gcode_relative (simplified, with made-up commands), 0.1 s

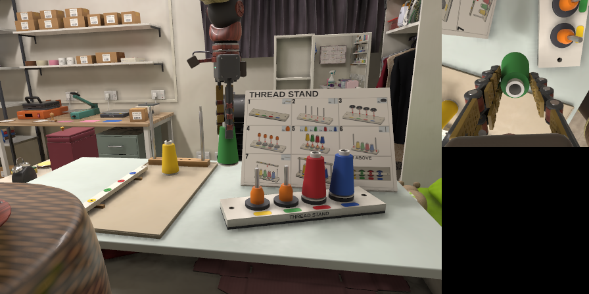R 601 -226 989, 0 1 -100, -95 -31 -1, 41. Base. Camera -169 -351 1142, 95 18 -25, 17 -98 -3

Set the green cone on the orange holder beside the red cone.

G91 G1 X-10.3 Y-20.3 Z8.4 A0.0 B0.0 C0.0 S35.9
